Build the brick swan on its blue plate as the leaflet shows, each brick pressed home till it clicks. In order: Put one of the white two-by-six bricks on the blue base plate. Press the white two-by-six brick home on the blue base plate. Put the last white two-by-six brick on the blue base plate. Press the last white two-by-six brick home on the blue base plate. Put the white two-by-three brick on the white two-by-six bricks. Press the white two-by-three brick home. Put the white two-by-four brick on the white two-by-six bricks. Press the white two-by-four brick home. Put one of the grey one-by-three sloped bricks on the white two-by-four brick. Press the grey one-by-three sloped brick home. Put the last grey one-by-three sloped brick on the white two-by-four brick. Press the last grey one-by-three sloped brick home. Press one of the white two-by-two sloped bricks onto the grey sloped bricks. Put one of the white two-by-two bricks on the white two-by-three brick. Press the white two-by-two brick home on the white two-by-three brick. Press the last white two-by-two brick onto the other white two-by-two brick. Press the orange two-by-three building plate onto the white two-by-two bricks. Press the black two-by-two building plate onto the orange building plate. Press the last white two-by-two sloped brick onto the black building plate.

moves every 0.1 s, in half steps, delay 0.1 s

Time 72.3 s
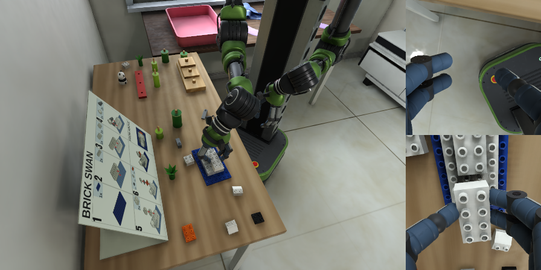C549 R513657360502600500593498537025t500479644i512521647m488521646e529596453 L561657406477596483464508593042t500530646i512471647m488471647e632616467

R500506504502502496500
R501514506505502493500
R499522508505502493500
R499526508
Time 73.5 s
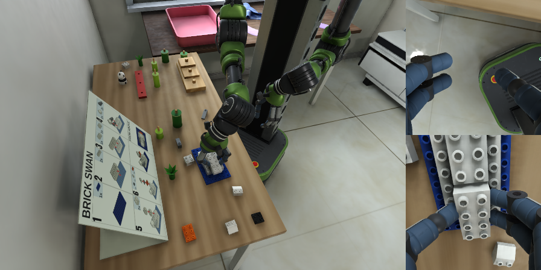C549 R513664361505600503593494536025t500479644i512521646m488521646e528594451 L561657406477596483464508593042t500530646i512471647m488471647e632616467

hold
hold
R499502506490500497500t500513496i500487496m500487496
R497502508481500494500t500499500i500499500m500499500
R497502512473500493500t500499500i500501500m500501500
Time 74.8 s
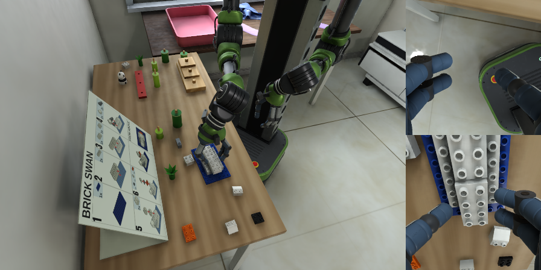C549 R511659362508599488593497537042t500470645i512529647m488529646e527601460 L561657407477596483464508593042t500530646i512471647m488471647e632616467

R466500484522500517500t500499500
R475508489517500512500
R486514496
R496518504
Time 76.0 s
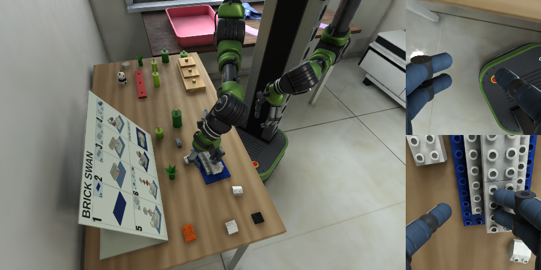C549 R506662360502600501593498537041t500469645i512527645m488527645e526593450 L561657407477596483464508593042t500530646i512471647m488471647e632616467

Ri500505502
Ri500505503m500505503
hold
Ri500505503m500505503 Lt500502501i500498501m500498501
Ri500506503 Lt500513503i500487503m500487503
Rm500506503 Lt500526503i500471503m500471503
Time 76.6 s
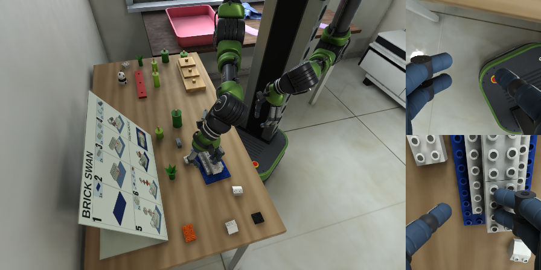C549 R506662359502600501593498537042t500469645i512528646m488528646e526593450 L561657407477596483464508593044t500531646i512470647m488470647e632616467

Lt500535501i500465501m500466501
R503526510 Lt500532497i500467497m500467497
Ri500507502m500507502 Lt500522496i500479496
hold
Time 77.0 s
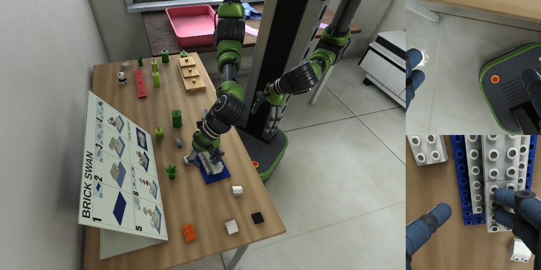C549 R506662359502600501593498537042t500469645i512528647m488528646e526593450 L561657407477596483464508593110t500564648i512437650m488437650e632616467

hold
hold
R503512506500500504500i500508502m500508502 L496498502t500491500i500508500m500508500
R504498502 L489498505500502500500t500488500i500512500m500511500
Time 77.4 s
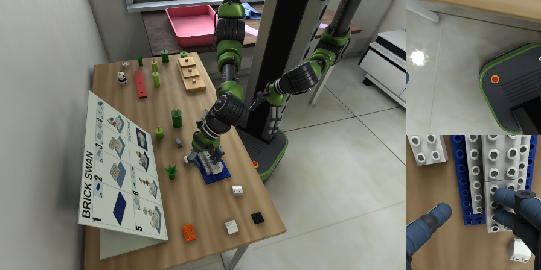C549 R506662359502600501593498537042t500469645i512528646m488528646e526593450 L561657407477596483464508593126t500573646i512428647m488428647e632616467

R502488502 L477498509500504498500t500488500i500511500m500511500
R504478502498500504500i500507502m500507502 L466498516502506496500t500489499i500510499m500510499
R502470502 L453496523503508494500t500489499i500510499m500510499
R501460506i500497499m500497499 L444496530503510494500t500489500i500511500m500510500
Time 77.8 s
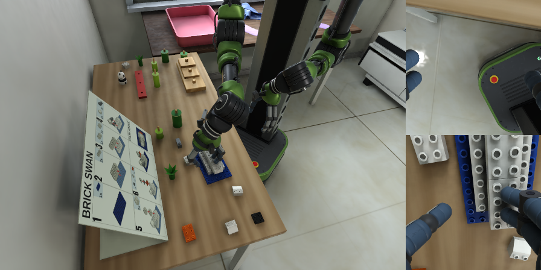C549 R506659359500600500593500537050t500469645i512536649m488536649e526595452 L556657409479597485466507594097t500557645i512443647m488443647e632617463

R490442517500502500500i500494498m500494498 L438496531501512492500t500488500i500512500m500512500
R478430534500506500500i500494498 L436496531501514492500t500487495i500512497m500512497
R452430567500510500500 L434494529503514492500t500488491i500512493m500512494
R432442601500514500500 L434494531503516492500t500491490i500512487m500512487
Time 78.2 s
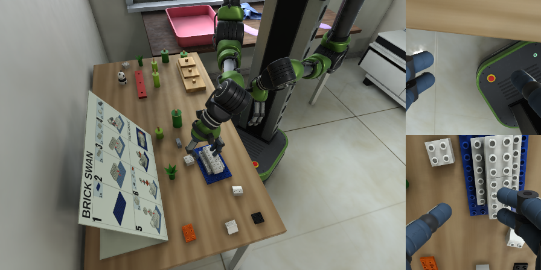C549 R503649364500600500594500534044t500469645i512530647m488530647e525598456 L546656413482598487474508596067t500542641i512458644m488458644e627618455

R415460627500518500500m500499500 L436496531503516492500i500505493m500505493
R408472638500522500500 L436496533503514494500t500496494i500504493m500504493
R405484642502524500500 L436496531503514494500t500496498i500501500m500501500
R405490642502526500500 L436496531502514496500t500491497i500506499m500506499
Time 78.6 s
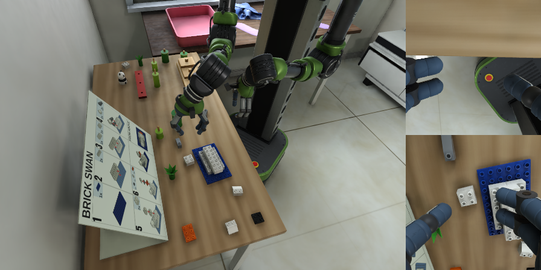C549 R488643385500600499597500523044t500469645i512530647m488530647e521608472 L535655418485598490483507598053t500536633i512465635m488465635e619619449

R405496642502528500500 L436498529502514496500t500500499i500500499m500501498
R405498642502530500500 L436500529502512496500i500500498m500500498
R405502642502530500500 L436502529502512496500
R405504642502532500500 L436504531502514496500
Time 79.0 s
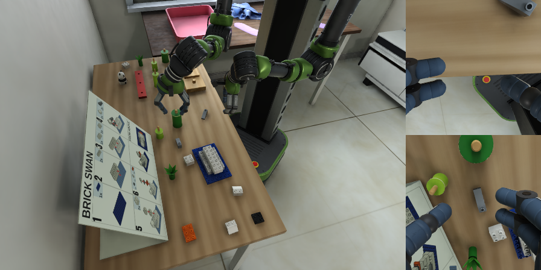C549 R472642409500600500600500506044t500469645i512530647m488530647e519614487 L524655423487599492490507599051t500535632i512466634m488466634e609619444

R406506640502532500500 L438506531503514494500
R406506640502532500500 L438510529505514493500
R406506640502532502500 L441518527505516491500
R406508640502534502500 L447528524507518489500
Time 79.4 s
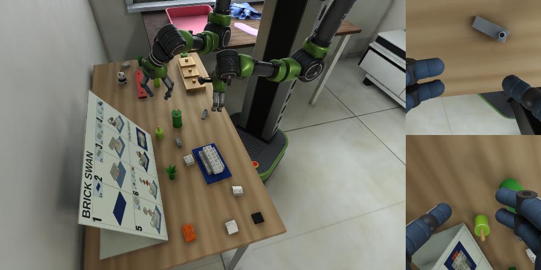C549 R455644432501600500599499488044t500469645i512530647m488530647e518617498 L513657428491600495499505600052t500535632i512466633m488466634e598617441

R408508640500534502500 L462536518505518489500
R408508640500532502500 L477538509505516491500
R408510640502532502500 L492532503503510492500
R408510638502532502500 L498524500502506496500
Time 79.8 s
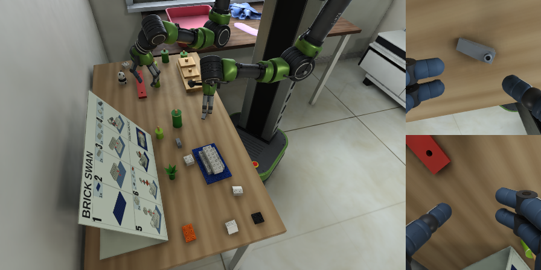C549 R439645456500600499595499469044t500469645i512530647m488530647e517618504 L508663430498600499509501600052t500535632i512466633m488466634e590614439

R408510638502530500500
R408512638502528500500 L502506500
R406514638502526502500
R406516638502526502500
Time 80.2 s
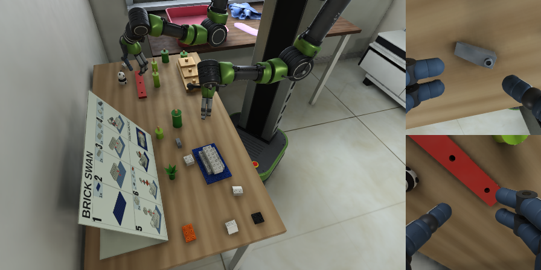C549 R425647476501600500589499455044t500469645i512530647m488530647e514617506 L508665430498600499510501600052t500535632i512466633m488466634e589614439

R406518638502524502500
R408520633502522502500
R420526620502518502500
R432530601500514502500
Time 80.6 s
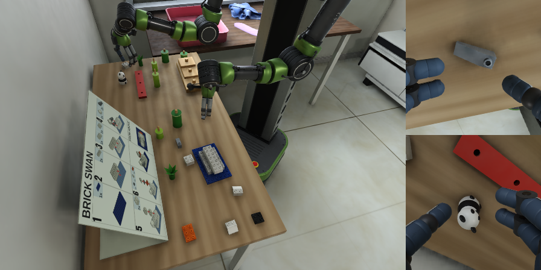C549 R408651502501600500581500442044t500469645i512530647m488530647e504615509 L508665430498600499510501600052t500535632i512466633m488466634e590614439

R452528571500510502500
R471524547
R485514522
hold
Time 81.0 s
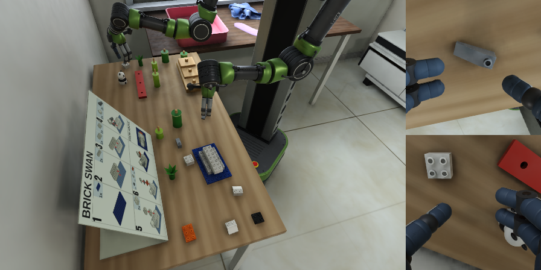C549 R401656512500600500579500438044t500469645i512530647m488530647e500614511 L508665430498600499510501600052t500535632i512466633m488466634e590614439

R500500502
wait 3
L502498500
R506498499
hold
L504498500
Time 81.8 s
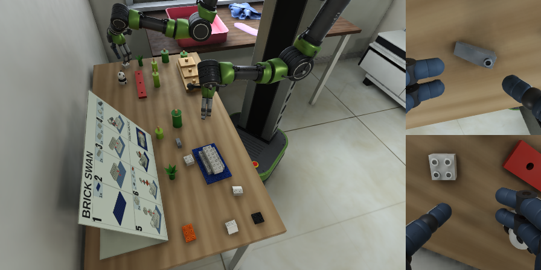C549 R401656512500600500579500438044t500469645i512530647m488530647e500614511 L508665430498600499510501600052t500535632i512466633m488466634e590614439

hold
hold
hold
L502514498500502498500
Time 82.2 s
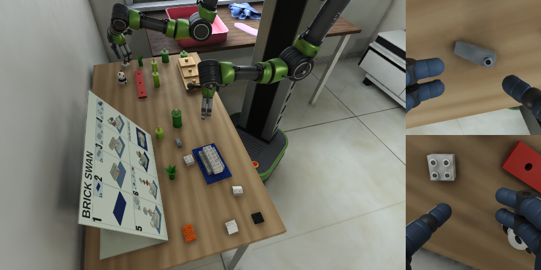C549 R401656512500600500579500438044t500469645i512530647m488530647e500614511 L508665430498600499510501600052t500535632i512466633m488466634e590614439

L504528496500502496500
L504540496
L504542498
L502538500
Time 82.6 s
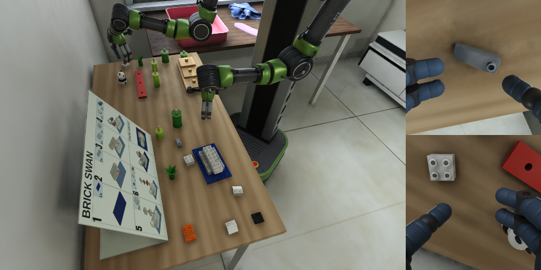C549 R401656512500600500579500438044t500469645i512530647m488530647e500614511 L508671430500600500511500599052t500535632i512466633m488466634e589614439

L502532500
L502524500
L502518500
L502512500
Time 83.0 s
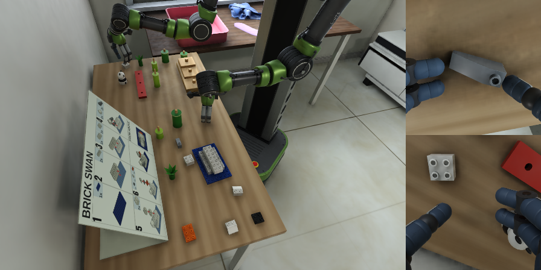C549 R401656512500600500579500438044t500469645i512530647m488530647e500614511 L508676430500600500511500599052t500535632i512466633m488466634e589614439

hold
hold
L502504500500500500500t500500501
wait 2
Lt500495498i500505497m500505497
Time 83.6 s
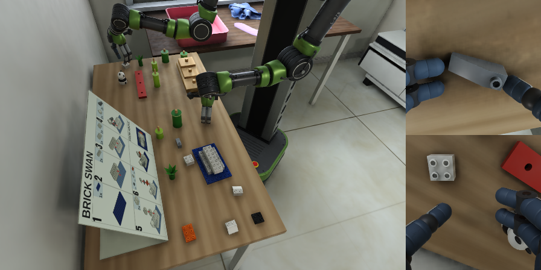C549 R401656512500600500579500438044t500469645i512530647m488530647e500614511 L508676430500600500511500599052t500535632i512466633m488466633e588614439

hold
hold
Lt500496499i500504499m500503499
Lt500498499i500501500m500501500
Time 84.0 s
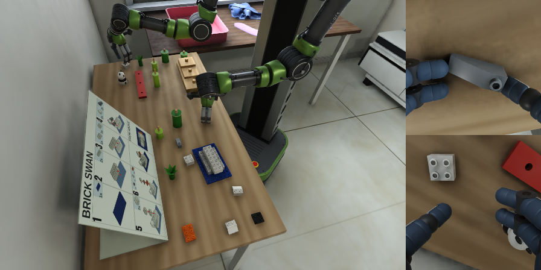C549 R401656512500600500579500438044t500469645i512530647m488530647e500614511 L508676430500600500511500599044t500531630i512470631m488471631e588614439

Lt500495498i500504499m500503499
Lt500492496i500506498m500505498
Lt500491497i500507498m500506498
L502498500i500508497
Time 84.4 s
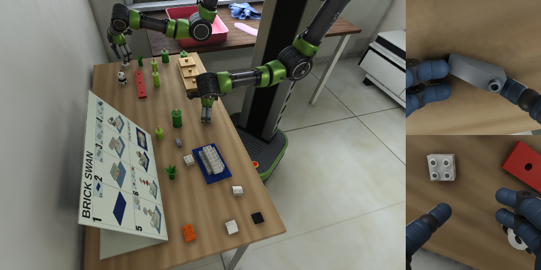C549 R401656512500600500579500438044t500469645i512530647m488530647e500614511 L508677430500600500511500599038t500528628i512470631m488475629e588614439

L502496500i500509497m500504499
Lt500493498i500510497
L502494500t500493498
L502488500m500501500
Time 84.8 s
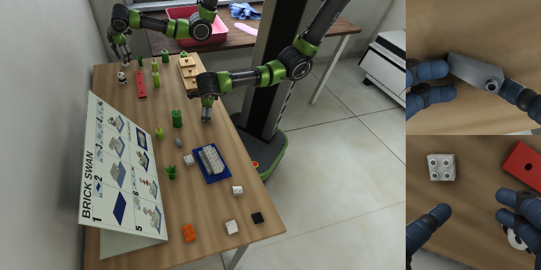C549 R401656512500600500579500438044t500469645i512530647m488530647e500614511 L508676430500600500511500599035t500527628i512470631m488478628e588614439

L504476500
L503458494497504506500t500496499i500509497m500500501
L500436482492508517500t500497500i500508497m500499501
L499428458480524534500t500500501i500506498m500497501
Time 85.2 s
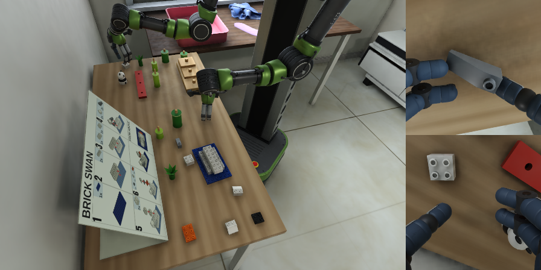C549 R401656512500600500579500438044t500469645i512530647m488530647e500614511 L508670429497600498513502599035t500526628i512470631m488478629e590614439

L500434428464546552500t500501501i500505498m500496501
L502450408449570557500
L503462402440586550500
L501472403436596533500t500497499i500506498m500500501
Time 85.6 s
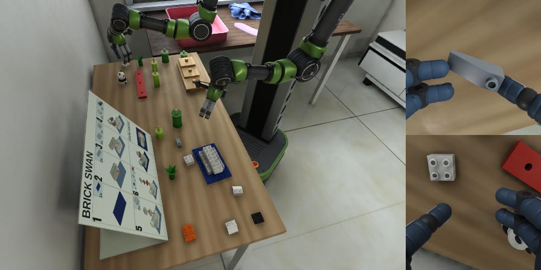C549 R401656512500600500579500438044t500469645i512530647m488530647e500614511 L507661415464591481539533586038t500529630i512471631m488475630e600617441

L501478405434602517500t500495498i500508497m500502499
L498484407436606499500t500493497i500509497m500504499
L498486407437606485500m500503499
L496486407445606470500t500494498
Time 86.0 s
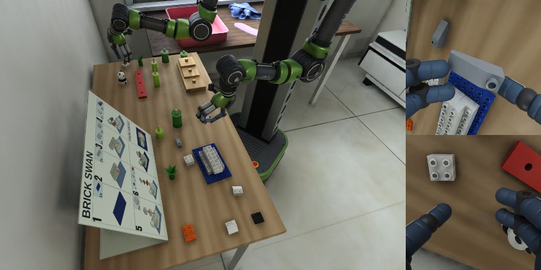C549 R401656512500600500579500438044t500469645i512530647m488530647e500614511 L506657399446581477574558532036t500527629i512471631m488478629e601617440

L496486407451604456500t500496499i500508497
L495484405462602443500m500499500
L493486403473600433500t500498500i500507497
L490488396486598426500
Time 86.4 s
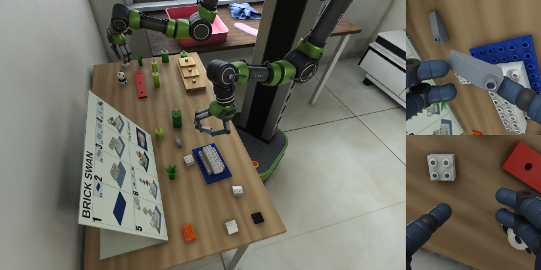C549 R401656512500600500579500438044t500469645i512530647m488530647e500614511 L505655383460590487588535469036t500527629i512471631m488477629e589613434

L489492386497598423500t500498500m500499500
L491504384502590432500i500506498
L494522393504580450500
L497536419501560470500i500507497
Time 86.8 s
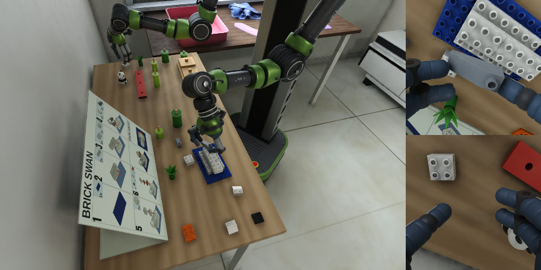C549 R401656512500600500579500438044t500469645i512530647m488530647e500614511 L504656365495600499567503426037t500528630i512471631m488477629e571602421

R504496500 L499538454501538488500
L502530482t500497499
L502518496
Lt500498499i500506498m500499500
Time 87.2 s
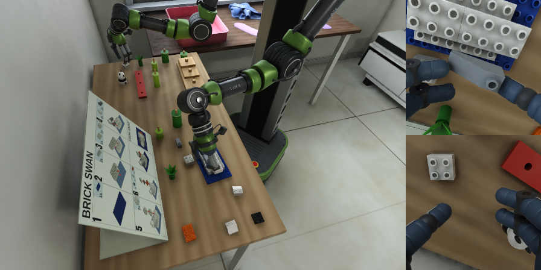C549 R401656512500600500579500438044t500469645i512530647m488530647e500614511 L504662359500600500554500416037t500528630i512471631m488477629e569600418

Li500505499m500498501
hold
hold
L504500498510494503500i500506498
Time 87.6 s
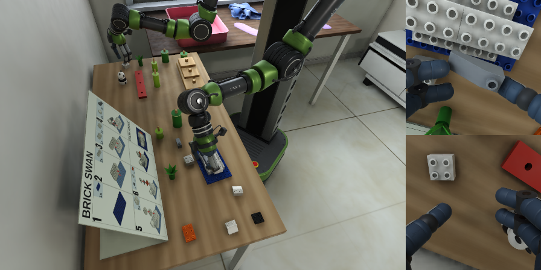C549 R401656512500600500579500438044t500469645i512530647m488530647e500614511 L504662359500600500554500416038t500528629i512471631m488475630e569600418

L506502497518490504500
L507506495518490504500
L506510497
L506518501
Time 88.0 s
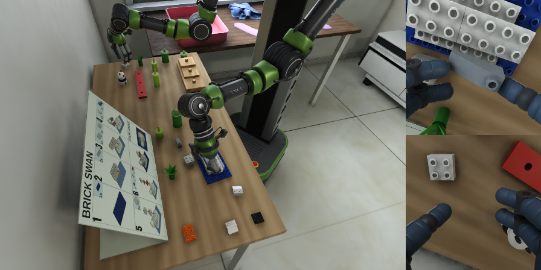C549 R401656512500600500579500438044t500469645i512530647m488530647e500614511 L505663358498600508558508419038t500528629i512471631m488475630e568598415

L504522502
L506524503
L506522501
L504518500
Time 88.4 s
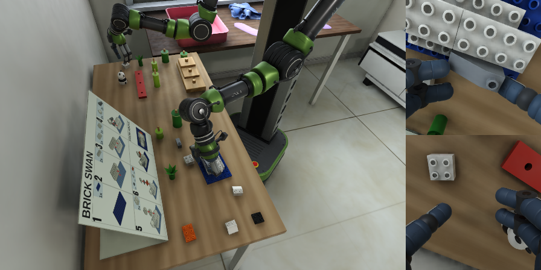C549 R401656512500600500579500438044t500469645i512530647m488530647e500614511 L505667358498600509558508419038t500529629i512471631m488475630e568598415

L504514500
L502508500
hold
hold
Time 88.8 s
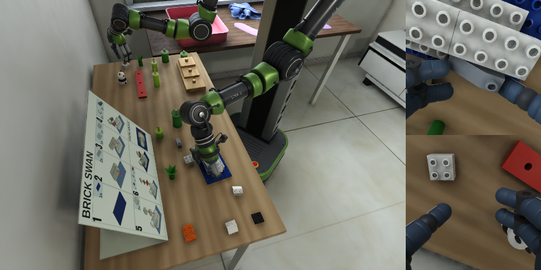C549 R401656512500600500579500438044t500469645i512530647m488530647e500614511 L505669358498600509558508419038t500529629i512471631m488475630e568598415

hold
L502498500t500499500i500503499
L502496500t500499500i500500501
L502494500t500502500i500498500m500498500
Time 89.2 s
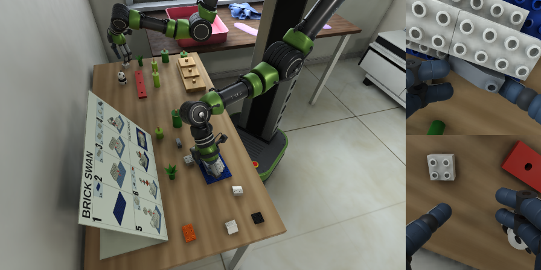C549 R401656512500600500579500438044t500469645i512530647m488530647e500614511 L505669358498600509558508419039t500529630i512471631m488475630e568598415

L502490500t500503500i500497500m500497500
L504484500t500505501i500496501m500495500
L504476500498500500500t500505503i500495503m500493503
L504470498490506499500i500497502m500494503
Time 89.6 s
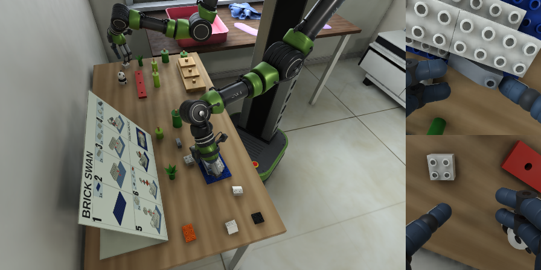C549 R401656512500600500579500438044t500469645i512530647m488530647e500614511 L505667358498600508558508419047t500533631i512467632m488470631e568598415

L504470496482510496500
L504478496482510496500m500498501
hold
L502494498
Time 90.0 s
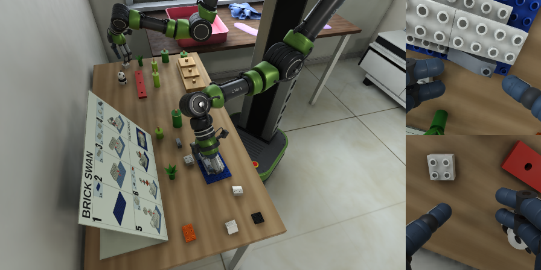C549 R401656512500600500579500438044t500469645i512530647m488530647e500614511 L506663358500600500554500416052t500535632i512466633m488467633e569600418

hold
hold
L504498484500524500500
L503498470500546500500
L504502464500554500500
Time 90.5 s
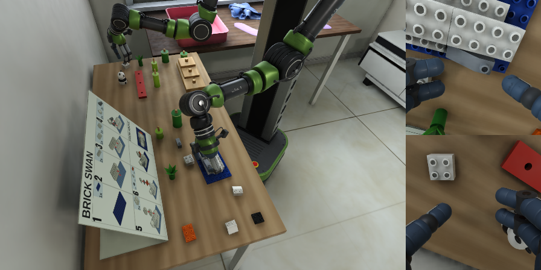C549 R401656512500600500579500438044t500469645i512530647m488530647e500614511 L505663356500600500548500412052t500535632i512466633m488466633e570601418

L504506468500544502500
L502508482500526502500
L503510492
L502512498
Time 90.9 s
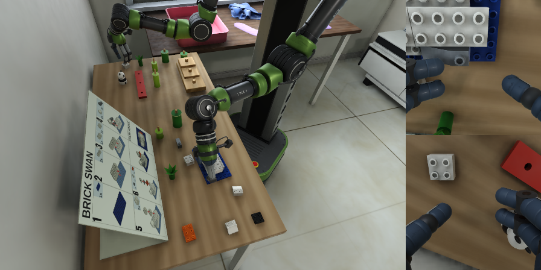C549 R401656512500600500579500438044t500469645i512530647m488530647e500614511 L506664351500600500526500403052t500535632i512466633m488466633e572602417

L504514500
L504514500500500500500
L506518503
L508518503i500499502
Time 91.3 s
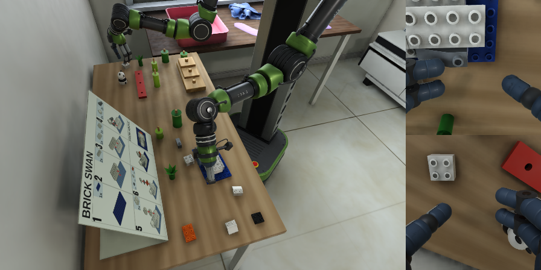C549 R401656512500600500579500438044t500469645i512530647m488530647e500614511 L505666351500600500525500403052t500535632i512466632m488466633e572601417

L508520503i500499503
L506518501500500500500
L506516501i500499505
hold
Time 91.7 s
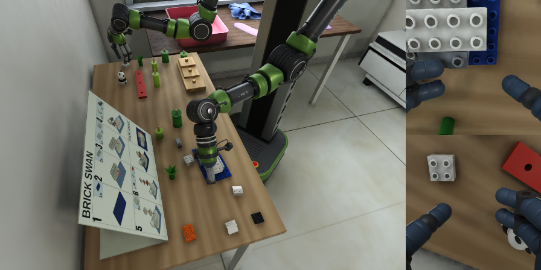C549 R401656512500600500579500438044t500469645i512530647m488530647e500614511 L506667352500600501525501403052t500535632i512466630m488466633e572601417

Li500498506
hold
Li500498507
L504510500
L502498498
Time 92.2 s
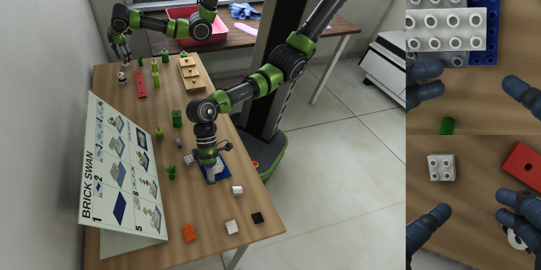C549 R401656512500600500579500438044t500469645i512530647m488530647e500614511 L506666352500600502525502403052t500535632i512466631m488466633e572601417

L502488498i500497507
L502482498496500502500
L502476500i500498503
L502468502
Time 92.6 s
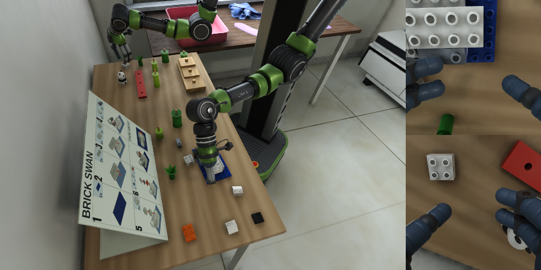C549 R401656512500600500579500438044t500469645i512530647m488530647e500614511 L506664351500600501525501403053t500535632i512463638m488466633e573602417

L499454508i500502496
L494436515
L479432540500504500500i500502496
L457444576500508500500
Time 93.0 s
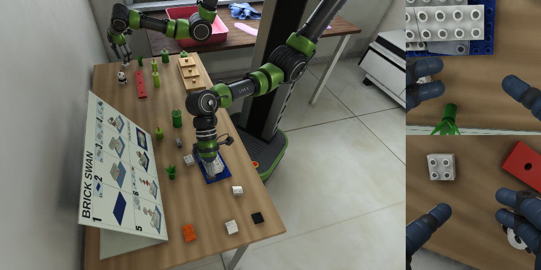C549 R401656512500600500579500438044t500469645i512530647m488530647e500614511 L505656353499600500525500403052t500535632i512465635m488466633e573602418

L437468610500512498500
L427492627500512498500
L425510630500514500500
L425526628500514500500
